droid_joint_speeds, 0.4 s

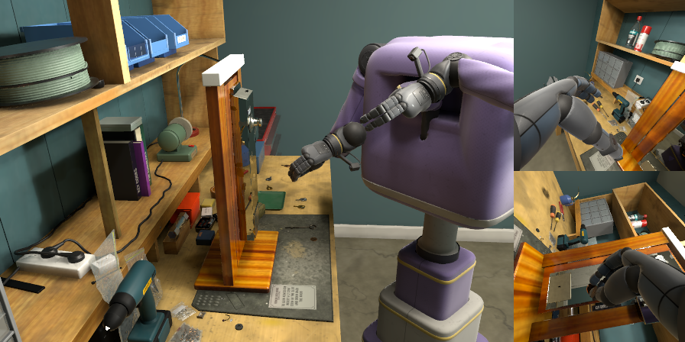R joints 7 25 -40 133 -39 -83 18, 416 -215 257, 48 -54 -69, 88 25 41, 2, tips 15 31 106, 26 48 107, 7 48 107. L joints 87 33 -77 138 -149 93 -34, 422 39 473, 43 -70 -58, -87 -50 -4, 83, tips 17 11 104, 26 -92 107, 7 -92 107. Torso joints 567. Camera 1137 591 718, -54 -75 -38, -80 60 -5

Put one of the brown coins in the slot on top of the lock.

[0.27, 0.09, -0.13, 0.15, -0.35, 0.01, -0.35, 1.00, 0.000, 0.000, 0.000, 0.000, 0.000, 0.000, 0.000, 0.000, 0.000, 0.00, 0.00, 0.00, 0.00, 0.01, 0.00, 0.00, 0.00, 0.000, 0.000, 0.000, 0.000, 0.000, 0.000, 0.000, 0.000, 0.000, -0.001]
